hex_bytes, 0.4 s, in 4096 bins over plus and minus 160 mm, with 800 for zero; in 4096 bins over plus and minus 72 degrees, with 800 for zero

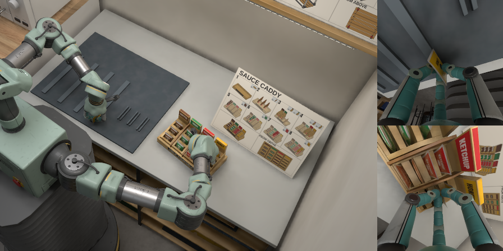R 212 1486 827, 24 90 37, 97 -24 -5, 3, tips 0 -9 146, 9 5 148, -8 -1 145. L -271 1536 1013, -15 98 9, 84 18 -51, 0, tips 0 12 146, 6 -2 145, -5 -2 146. Base. Camera 1575, 7 84 54, 100 -9 0

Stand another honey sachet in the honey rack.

8098007DC7E182D7FEE8980079980786784480879B83F8178018057FF800800800D6B800800800800800800800800800800800800
